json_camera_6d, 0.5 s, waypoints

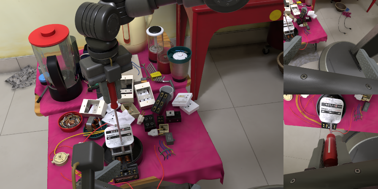R -74 3 802, 8 75 66, 86 -38 33, 20. L 14 120 438, 43 -17 89, 90 18 -40, 110. Camera 808, -9 -75 -66
{"right": {"position": [-0.074, 0.003, 0.802], "rotation": [-0.502, -0.543, 0.673, 0.861, -0.384, 0.333], "gripper": 0.020}, "left": {"position": [0.014, 0.120, 0.438], "rotation": [0.093, -0.968, -0.232, 0.898, 0.183, -0.400], "gripper": 0.110}}

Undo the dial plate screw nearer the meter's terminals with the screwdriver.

{"right": {"position": [-0.078, 0.006, 0.799], "rotation": [-0.996, 0.036, 0.081, 0.036, -0.664, 0.747], "gripper": 0.000}, "left": {"position": [0.013, 0.120, 0.438], "rotation": [0.093, -0.968, -0.232, 0.898, 0.183, -0.400], "gripper": 0.110}}
